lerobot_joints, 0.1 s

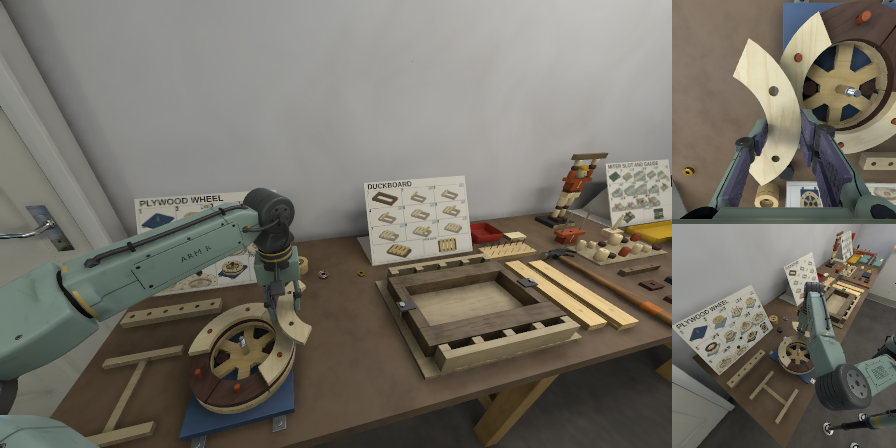R joints -67 109 74 119 -114 -93 -56, 621 20 116, 1 -1 -100, 0 100 -1, 40. Torso joints 579. Base. Camera 245 -19 534, 85 -19 -49, -21 -98 0
{"j1.pos": -67.1, "j2.pos": 108.9, "j3.pos": 74.2, "j4.pos": 119.1, "j5.pos": -113.9, "j6.pos": -93.3, "j7.pos": -55.7, "grip.pos": 33, "t1.pos": 578.8, "forward.pos": 0.0, "left.pos": 0.0, "turn_left.pos": 0.0}

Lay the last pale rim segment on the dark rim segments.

{"j1.pos": -76.7, "j2.pos": 109.8, "j3.pos": 72.6, "j4.pos": 123.8, "j5.pos": -116.0, "j6.pos": -92.6, "j7.pos": -70.7, "grip.pos": 25, "t1.pos": 578.9, "forward.pos": 0.0, "left.pos": 0.1, "turn_left.pos": 0.0}
